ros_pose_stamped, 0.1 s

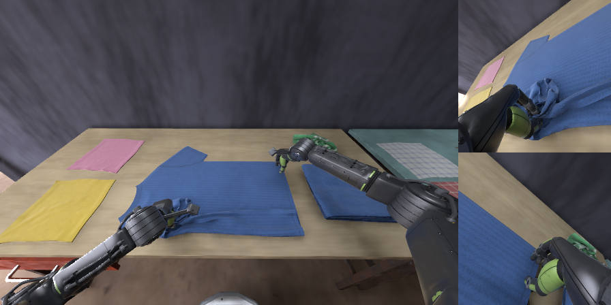R 630 -246 835, 0 1 -100, 100 1 0, 33, tips 15 23 124, 21 71 126, 4 71 125, -12 72 121, -27 74 109. L 362 200 837, -1 0 -100, -94 -34 1, 0, tips 16 -34 124, 22 -47 125, 8 -47 125, -12 -47 122, -28 -49 109. Base. Head 0 40. Camera 107 0 1370, 76 0 -64, 0 -100 0
right_pose: {position: {x: 0.6299, y: -0.2464, z: 0.8355}, orientation: {x: -0.704, y: -0.710, z: -0.001, w: 0.003}}
right_gripper: {position: 0.0335}
right_thumb: {thumb_x: 0.0151, thumb_y: 0.0225, thumb_z: 0.1244}
right_index: {index_x: 0.0210, index_y: 0.0713, index_z: 0.1257}
right_middle: {middle_x: 0.0044, middle_y: 0.0707, middle_z: 0.1253}
right_ring: {ring_x: -0.0122, ring_y: 0.0718, ring_z: 0.1213}
right_little: {little_x: -0.0271, little_y: 0.0737, little_z: 0.1095}
left_pose: {position: {x: 0.3616, y: 0.2003, z: 0.8373}, orientation: {x: 0.820, y: -0.573, z: -0.004, w: 0.004}}
left_gripper: {position: 0.0000}
left_thumb: {thumb_x: 0.0160, thumb_y: -0.0344, thumb_z: 0.1236}
left_index: {index_x: 0.0217, index_y: -0.0474, index_z: 0.1247}
left_middle: {middle_x: 0.0077, middle_y: -0.0474, middle_z: 0.1254}
left_ring: {ring_x: -0.0123, ring_y: -0.0469, ring_z: 0.1219}
left_little: {little_x: -0.0280, little_y: -0.0492, little_z: 0.1091}
base: {forward: 0.0000, left: 0.0000, turn_left: 0.000}
head: {pan: 0.000, tilt: 0.699}

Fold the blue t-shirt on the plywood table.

right_pose: {position: {x: 0.6300, y: -0.2466, z: 0.8356}, orientation: {x: -0.704, y: -0.710, z: -0.002, w: 0.002}}
right_thumb: {thumb_x: 0.0151, thumb_y: 0.0222, thumb_z: 0.1244}
right_middle: {middle_x: 0.0043, middle_y: 0.0714, middle_z: 0.1250}
right_ring: {ring_x: -0.0125, ring_y: 0.0713, ring_z: 0.1212}
right_little: {little_x: -0.0275, little_y: 0.0731, little_z: 0.1097}
left_pose: {position: {x: 0.3616, y: 0.2006, z: 0.8354}, orientation: {x: 0.820, y: -0.573, z: -0.003, w: 0.004}}
left_thumb: {thumb_x: 0.0190, thumb_y: -0.0662, thumb_z: 0.1087}
left_index: {index_x: 0.0182, index_y: -0.0291, index_z: 0.1159}
left_middle: {middle_x: 0.0049, middle_y: -0.0376, middle_z: 0.1201}
left_ring: {ring_x: -0.0123, ring_y: -0.0468, ring_z: 0.1218}
left_little: {little_x: -0.0279, little_y: -0.0491, little_z: 0.1091}
base: {forward: 0.0002, left: 0.0000, turn_left: 0.000}
head: {pan: 0.001, tilt: 0.699}
